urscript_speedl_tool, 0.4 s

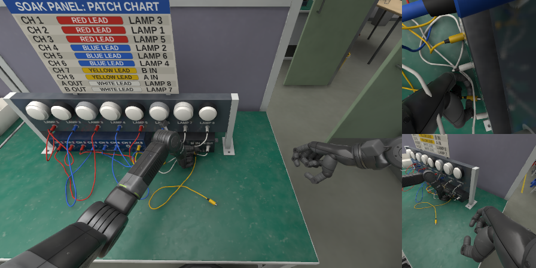R 278 458 278, -46 86 -20, -31 6 95, 13, tips 17 27 106, 17 67 108, 6 44 74, -10 40 66, -21 39 59. L -17 658 491, 80 47 38, 47 -88 10, 0, tips 15 -34 107, 25 -53 108, 7 -46 63, -10 -43 56, -22 -42 51. Base. Head 0 47. Camera 1485, 0 73 68, 100 0 0

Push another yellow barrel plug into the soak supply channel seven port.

speedl(in_tool([0.000, 0.000, 0.000, 0.00, 0.00, 0.00]), a=5) # right
rq_move(221) # right
set_thumb([0.000, 0.000, 0.000]) # right
set_index([0.000, 0.000, 0.000]) # right
set_middle([0.000, 0.000, 0.000]) # right
set_ring([0.000, 0.000, 0.000]) # right
set_little([0.000, 0.000, 0.000]) # right
speedl(in_tool([0.012, 0.023, -0.010, -0.01, 0.05, 0.00]), a=5) # left
rq_move(254) # left
set_thumb([0.001, -0.016, -0.011]) # left
set_index([0.002, 0.012, -0.008]) # left
set_middle([0.000, 0.000, 0.000]) # left
set_ring([0.000, 0.000, 0.000]) # left
set_little([0.000, 0.000, 0.000]) # left
set_base([0.000, 0.000, 0.000])
set_head([0.00, 0.00])
